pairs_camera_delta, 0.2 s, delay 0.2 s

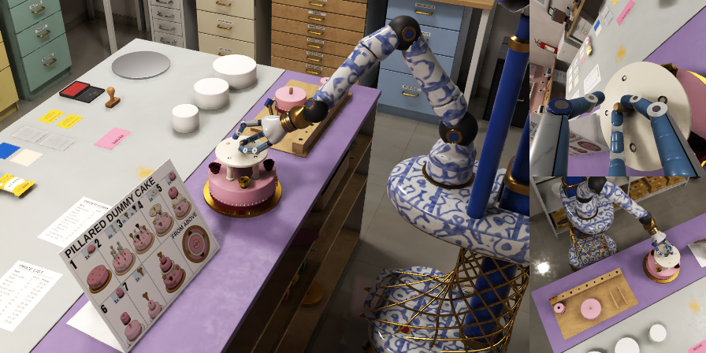R -67 -99 1877, -84 36 41, 54 68 51, 23, tips 0 -30 146, 13 6 147, -13 6 148. Base. Camera 1245, 0 -80 -60

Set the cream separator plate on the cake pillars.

position x=+0 y=+1 z=+0 rotation rx=+0.0 ry=+0.0 rz=-0.1 grip=+14 thumb thumb_x=+0 thumb_y=+0 thumb_z=+0 index index_x=+10 index_y=+7 index_z=-1 middle middle_x=-10 middle_y=+6 middle_z=-1 | base forward=+0 left=+0 turn_left=+0.0
